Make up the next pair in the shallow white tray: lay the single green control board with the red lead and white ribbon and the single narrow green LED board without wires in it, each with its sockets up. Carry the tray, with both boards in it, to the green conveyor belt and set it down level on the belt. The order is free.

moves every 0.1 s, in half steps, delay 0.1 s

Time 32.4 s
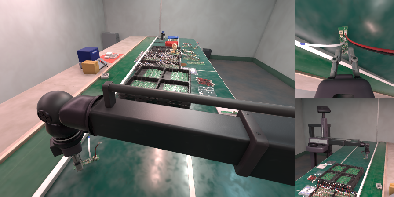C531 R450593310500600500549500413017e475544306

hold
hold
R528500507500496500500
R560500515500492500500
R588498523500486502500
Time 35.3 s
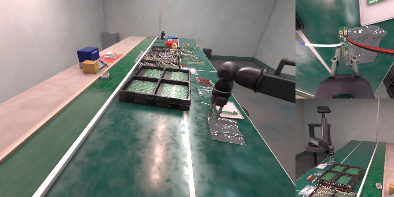C531 R574593371499600499595500468017e592544354

R582500570502484500500
R578500571502484498500
R571500566502484498500
R554500553500488500500
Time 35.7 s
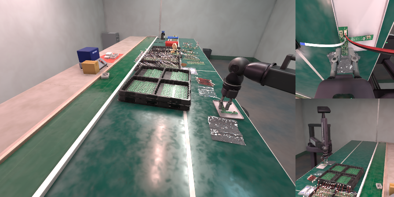C531 R591593386499600500598501480017e607544367

R539500537500492500500
R523500524
R512500512502498500500
R505500505
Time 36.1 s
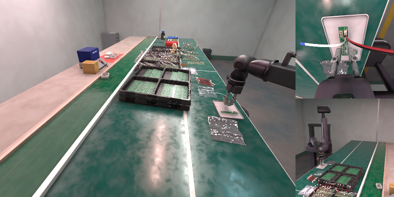C531 R600593395499600500599500486017e614544375

hold
hold
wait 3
R500510500e498510500
R500524500e498524500
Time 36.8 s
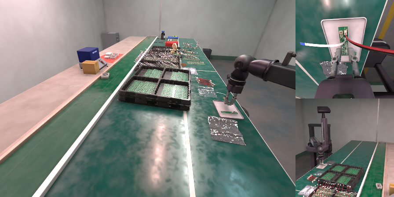C531 R601593396499600500599501487017e615544375

R500532500e498532500
R500528500e498528500
hold
hold
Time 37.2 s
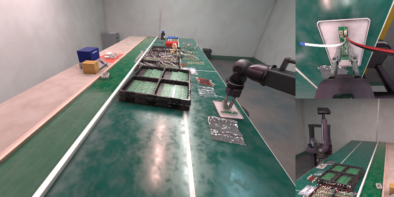C531 R601599396499600500599501487017e615550375

hold
hold
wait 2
R500502500
R500506500
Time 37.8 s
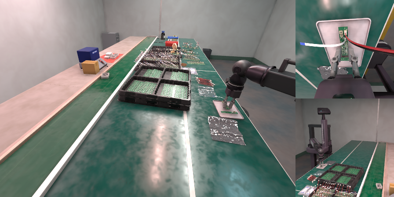C531 R601599396499600500599501487017e615550375

R500506500
R500504500
R500502500
hold
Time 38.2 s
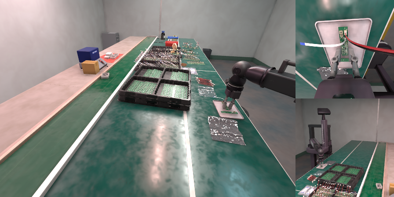C531 R601600396499600500599501487017e615551375

hold
hold
R500500500500500500516
hold
hold
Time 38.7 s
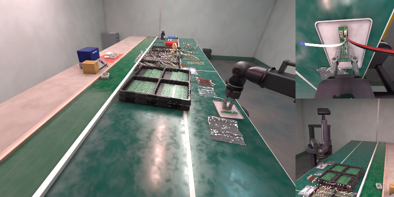C531 R601600396499600500599501487018e615551375

hold
hold
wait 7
R500496500
R500486500e498486500
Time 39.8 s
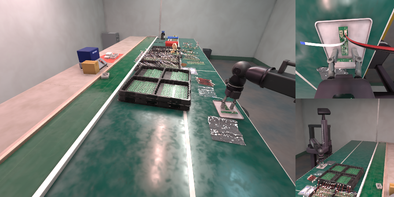C531 R601600396499600500599501487033e615551375

R500476500e498476502
R500476500e498476502
hold
hold
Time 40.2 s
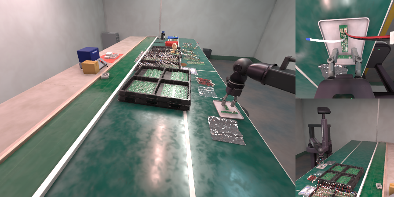C531 R601596396499600500599501487033e615547375

hold
hold
R495500495500500500489
R466498470504500497500
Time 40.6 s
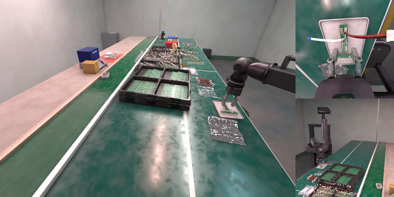C531 R601596396499600500599501487033e615547375

R439498444508500497500
R434498439510500498500
R449500453508500499500
R468500471504500499500
